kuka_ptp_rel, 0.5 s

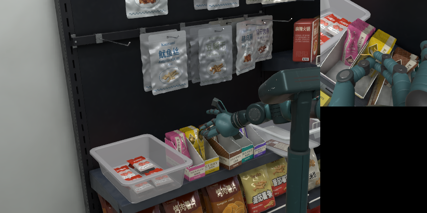R joints -42 -1 112 -22 7 64, 366 477 1238, 36 82 -45, 93 -26 27, 0, tips 0 -6 144, 35 87 140, 12 7 150, -12 4 146, -35 88 140. Camera -968 250 1785, 91 27 -31, 26 -96 -7

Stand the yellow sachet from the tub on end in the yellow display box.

PTP_REL {A1 -5.25, A2 2.32, A3 -2.13, A4 8.88, A5 -0.05, A6 3.37}
GRIP(0.6)
SET_thumb({thumb_x 0.0, thumb_y 0.5, thumb_z -0.9})
SET_index({index_x 0.0, index_y -0.3, index_z 0.0})
SET_middle({middle_x 0.0, middle_y 0.9, middle_z 1.1})
SET_little({little_x 0.0, little_y -0.4, little_z 0.2})
